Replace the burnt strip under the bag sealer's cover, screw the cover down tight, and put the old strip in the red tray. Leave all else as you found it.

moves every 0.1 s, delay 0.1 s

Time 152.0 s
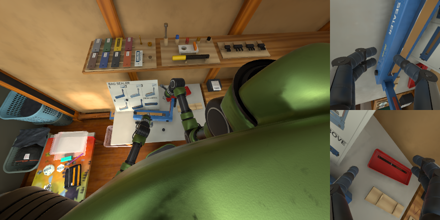C566 R517693381487577563548449571102t500440645i512559647m488558647e544650274 L479720319513596523491478597031t500525645i512477646m488477646e443649210 E473566

R571515491512479487500 L562532469480509510500
R570516485511482481500 L554530473482509511500
R569517480509486476500 L543527478485507510500
R564520473504490475500 L528519485490505507500
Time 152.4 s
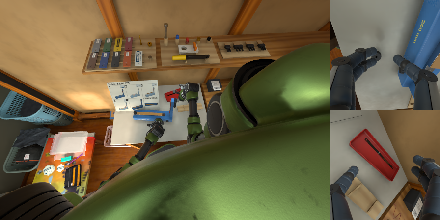C566 R537698377488571569525435572102t500440645i512559647m488558647e544650265 L494729311503600505501495600031t500525645i512477646m488477646e447650221 E473566

R556524466497494475500 L514511491
R540530459488497480500 L505504496
R522535455479499486500
R508535458475500492500
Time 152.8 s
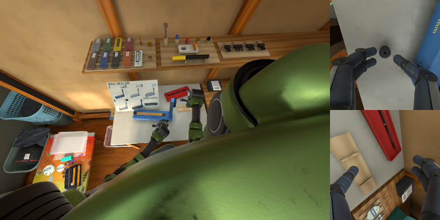C566 R553709363501581558505442581102t500440645i512559647m488558647e543649259 L498732309500600501503499600031t500525645i512477646m488477646e450650225 E473566

R501531465477501496500
R499522476483501498500
hold
hold
